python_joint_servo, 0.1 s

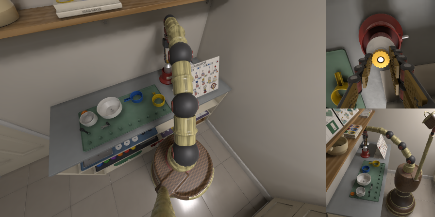R joints 37 46 8 45 0 82 166, 660 -467 225, -1 1 -100, -38 -93 0, 32. Torso joints 140. Base. Camera 30 140 817, 40 -35 -85, -66 -75 0
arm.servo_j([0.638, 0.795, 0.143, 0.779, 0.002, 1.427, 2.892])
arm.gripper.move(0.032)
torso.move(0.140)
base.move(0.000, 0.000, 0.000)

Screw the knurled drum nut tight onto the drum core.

arm.servo_j([0.637, 0.790, 0.146, 0.784, 0.001, 1.417, 2.912])
arm.gripper.move(0.042)
